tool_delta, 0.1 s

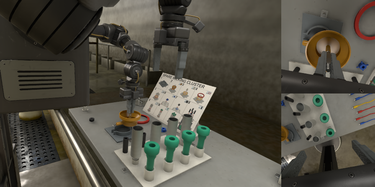R 84 80 532, 0 100 0, 44 0 -90, 110. L -26 345 842, 0 100 0, 84 0 55, 10. Base. Camera 460, 2 29 96, 100 -7 0

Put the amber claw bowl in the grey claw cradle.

R500499500 L492498499500500499491 B500500500
